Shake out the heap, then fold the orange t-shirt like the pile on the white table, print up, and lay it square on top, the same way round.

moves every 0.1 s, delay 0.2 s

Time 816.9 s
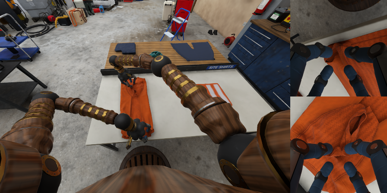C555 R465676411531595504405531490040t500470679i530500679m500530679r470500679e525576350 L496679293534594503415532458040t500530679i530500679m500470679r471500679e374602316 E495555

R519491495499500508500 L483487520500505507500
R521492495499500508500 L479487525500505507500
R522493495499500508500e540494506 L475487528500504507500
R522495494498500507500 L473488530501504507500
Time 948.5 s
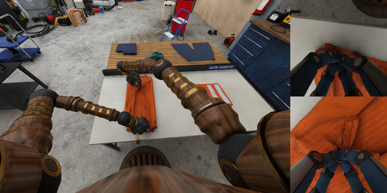C555 R485688415547588505412547490003t500492680i510501679m500514679r487501680e524583348 L503691303547588505445533423001t500508681i511501680m499488681r492498683e372603314 E495555

hold
R502498499 L501500500
R503498499 L502501500
R503499499
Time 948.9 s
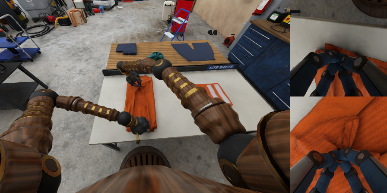C555 R485688415547588505412547490003t500492680i510501679m500514679r487501680e524583348 L503691303547588505445533423001t500508681i511501680m499488681r492498683e371603314 E495555

L502500499
hold
hold
R497499498 L497500499
R494500498 L493500498e493493498
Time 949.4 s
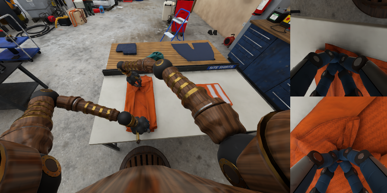C555 R485688415547588505412547490003t500492680i510501679m500514679r487501680e524583348 L503692303547588505445533423001t500508681i511501680m499488681r492498683e372603314 E495555

R492500498 L492500498e493492498
R493500498 L493500498e493493497
R494499498 L494500499e494494497
R495499498 L495500499e495494498
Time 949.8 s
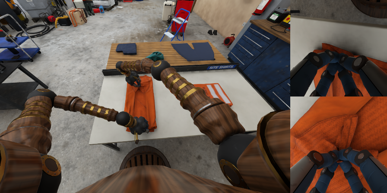C555 R482688415547588505412547491003t500492680i510501679m500514679r487501680e520585346 L500692302547588505445533423001t500508681i511501680m499488681r492498683e369601312 E495555

R496499498 L496500498e496495499
R496499498t500532476i457499464m500457465r545499463 L497499498t500466474i455499464m501546462r550502461e496495499
R497499498t500521484i469499475m500468476r533499474 L497499498t500479484i466499474m501535473r539502472e497495499
R498498498t500500494i494499491m500491491r509499490 L498500499t500499493i492499491m501509490r510502490e497496499
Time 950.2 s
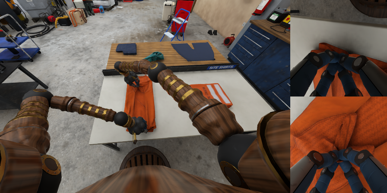C555 R479688415547588505412547490003t500492680i510501679m500514679r487501680e516586345 L498692302547588505445533423001t500508681i511501680m499488681r492498683e367599311 E495555

R499498498t500485501i512500499m500508499r491499498 L499500499t500514500i511498499m501490498r485502498e498497500
R499497498t500483502i515501501m500512501r488500500 L499499499t500514499i514497500m501486499r481500498e498496500
R499497498t500484501i515502502m500513502r488500501 L499499499t500512501i515497502m501484502r479500498e498496500
R499496498500500501500t500497499i505500501m500504501r496500501 L499498499t500501500i503500502m500497502r496500499e499495501
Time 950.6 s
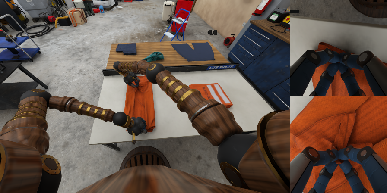C555 R478688415547588505412547490008t500487677i513499676m500515676r485500677e515586344 L497692302547588505445533423006t500513678i513502677m499487677r490500680e366599311 E495555

R500493498500500504500t500497499i505500500m500504500r496500500 L499495499500500503500t500502500i502500501m500498501r498500499e505492508
R501487498499500506500t500497500i504500500m500504500r495500500 L499490499500500506500t500506500i505500500m500496500r496500500e511486516
R502482498499500508500 L500485500500500508500
R502479497499500508500r497500501 L500481500499500508500i504500500
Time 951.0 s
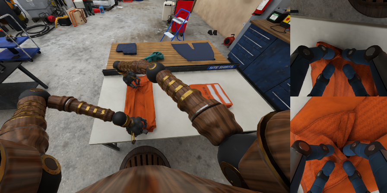C555 R477686415544590505411544490033t500473679i526500678m500526678r474500678e520583347 L496690302544590505445531423029t500524679i525500679m500475679r475500679e368596314 E495555

R502479497499500508500e523481510 L499481500499500508500
R501482497499501508500t500497500i503500500m500503500r497500500 L497483500499500508500
R503488498499502507500r498500500 L495486502500503508500
R507493498499503507500 L493489503500506507500
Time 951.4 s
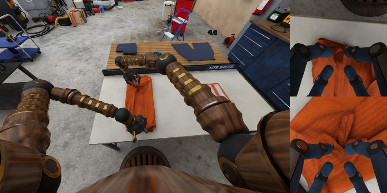C555 R476679414533594504406534490039t500470679i529500678m500529678r470500679e532573352 L494683302533594504441524423039t500529679i529500679m500471679r470500679e374588322 E495555

R512494498499504508500 L490490503500508507500
R516494498499504508500 L487490504501508507500
R521495498500504507500 L483491504501508507500
R525495497500504507500 L479492505500507507500e499467503
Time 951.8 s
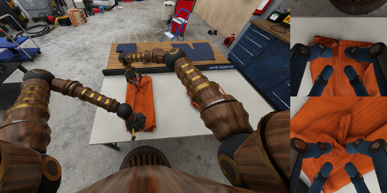C555 R478676414524597503403524493045t500468679i532500678m500532678r468500679e541571354 L490679304525597502434518427039t500530679i529500679m500471679r470500679e378579326 E495555

R529496497499504507500e539495502 L475493506500507508500
R532497498499504507500 L473493507500508508500
R535497498499504507500 L471494507500508507500
R538497498500504507500 L468495508500507507500
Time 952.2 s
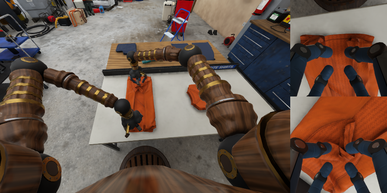C555 R490674413513599501401513500045t500468679i532500678m500532678r468500679e564568355 L479675307513599500423510437039t500530679i529500679m500471679r470500679e377562327 E495555

R540498498500503507500e547501493 L465496509501507508500e491471492
R539498497499503507500e543501492 L467497509501507507500e493473492
R525498498 L480498505500504504500
R509499499 L493499501500501502500
